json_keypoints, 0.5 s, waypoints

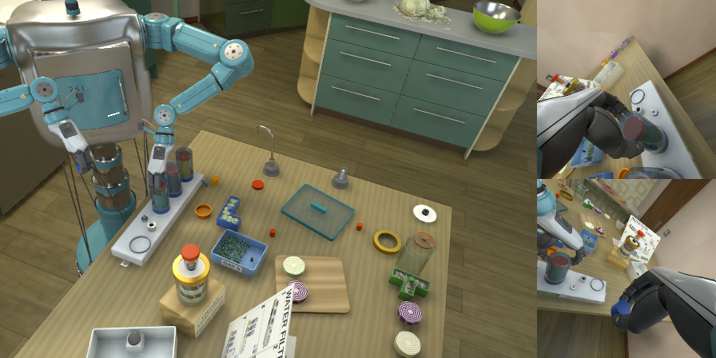R 376 -78 280, 0 0 -100, 96 28 0, 22, tips 15 25 124, 21 63 125, 4 62 125. L 391 126 151, 0 1 -100, -88 47 1, 51, tips 15 -15 124, 21 -81 126, 4 -80 125. Base. Camera 1391 -49 1146, -63 36 -69, 42 90 9
{"right": {"points": [375.9, -78.0, 399.7, 355.3, -83.9, 279.8, 396.1, -72.1, 279.7], "thumb": [14.8, 25.1, 124.1], "index": [20.7, 62.8, 125.2], "middle": [4.4, 62.4, 124.7]}, "left": {"points": [391.5, 124.1, 271.0, 360.3, 142.3, 151.2, 422.7, 108.8, 150.8], "thumb": [15.0, -14.5, 124.3], "index": [21.2, -80.9, 125.5], "middle": [3.7, -79.9, 125.1]}, "base": [0.0, 0.0, 0.000]}

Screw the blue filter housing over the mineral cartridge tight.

{"right": {"points": [375.6, -78.0, 399.8, 362.3, -81.8, 279.9, 388.7, -74.2, 279.8], "thumb": [15.5, 40.2, 120.1], "index": [20.2, 52.0, 122.4], "middle": [4.3, 57.3, 122.8]}, "left": {"points": [388.7, 125.0, 270.5, 377.3, 152.0, 150.8, 398.0, 99.9, 150.3], "thumb": [18.4, -40.4, 119.0], "index": [19.9, -60.6, 121.5], "middle": [4.4, -70.1, 123.0]}, "base": [-0.1, -0.1, 0.000]}
